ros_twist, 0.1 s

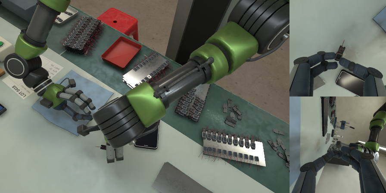R 474 -109 84, -14 99 0, -27 -4 96, 17, tips 0 -18 145, 12 16 146, -12 16 147. L 509 12 55, 19 7 -98, -69 -70 -18, 4, tips 0 11 129, 12 -13 132, -12 -6 129. Camera 637 151 621, -49 -25 -84, -56 82 9

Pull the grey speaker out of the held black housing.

right_twist: {linear: {x: 0.000, y: 0.000, z: 0.000}, angular: {x: 0.00, y: 0.00, z: 0.00}}
right_gripper: {position: 0.018}
right_thumb: {thumb_x: 0.000, thumb_y: 0.000, thumb_z: 0.000}
right_index: {index_x: 0.000, index_y: 0.000, index_z: 0.000}
right_middle: {middle_x: 0.000, middle_y: 0.000, middle_z: 0.000}
left_twist: {linear: {x: -0.051, y: -0.036, z: 0.030}, angular: {x: 0.07, y: -0.09, z: -0.46}}
left_gripper: {position: 0.000}
left_thumb: {thumb_x: 0.000, thumb_y: 0.000, thumb_z: 0.000}
left_index: {index_x: 0.000, index_y: 0.000, index_z: 0.000}
left_middle: {middle_x: 0.000, middle_y: 0.000, middle_z: 0.000}
